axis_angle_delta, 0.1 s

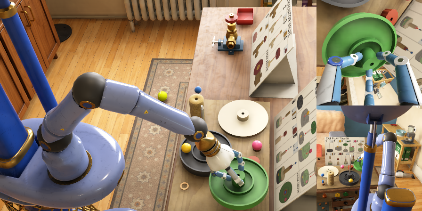R 611 93 118, 46 8 -88, 87 16 47, 38, tips 0 -27 146, 24 12 146, -24 14 146. Base. Camera 796 -711 1311, -32 62 -71, 93 33 -13

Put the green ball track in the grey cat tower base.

position: -0.7 0.6 5.1; rotation: -0.14 0.41 0.90 1.1; gripper: 2.4; thumb: 0.0 1.2 -0.5; index: -1.8 -0.8 -0.8; middle: 1.9 -1.1 -0.9
